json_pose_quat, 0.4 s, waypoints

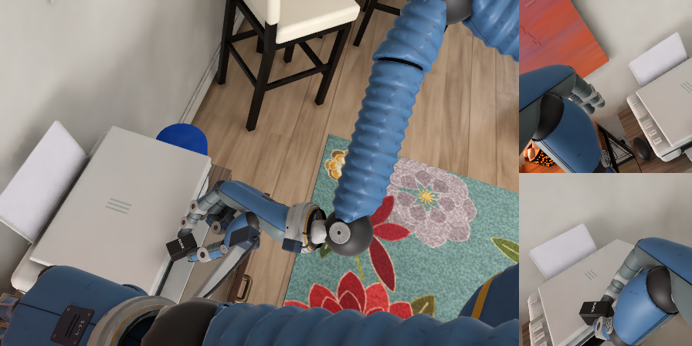R 743 -52 914, 56 50 -66, 66 -75 -1, 8, tips 26 51 197, 29 98 199, 11 72 101, -18 69 90. L 770 167 1112, 0 0 -100, -100 0 0, 154, tips 26 17 196, 37 -167 198, 7 -168 200, -22 -169 194. Camera 612 220 1701, 6 -51 -86, -95 -29 11
{"right": {"position": [0.743, -0.052, 0.914], "rotation": [0.150, -0.852, -0.322, -0.384], "gripper": 0.008, "thumb": [0.026, 0.051, 0.197], "index": [0.029, 0.098, 0.199], "middle": [0.011, 0.072, 0.101], "ring": [-0.018, 0.069, 0.090]}, "left": {"position": [0.770, 0.167, 1.112], "rotation": [0.000, 0.707, -0.707, -0.002], "gripper": 0.154, "thumb": [0.026, 0.017, 0.196], "index": [0.037, -0.167, 0.198], "middle": [0.007, -0.168, 0.200], "ring": [-0.022, -0.169, 0.194]}}

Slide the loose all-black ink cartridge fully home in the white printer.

{"right": {"position": [0.714, -0.043, 0.872], "rotation": [0.080, -0.899, -0.171, -0.396], "gripper": 0.000, "thumb": [0.030, 0.076, 0.189], "index": [0.033, 0.074, 0.191], "ring": [-0.018, 0.068, 0.091]}}
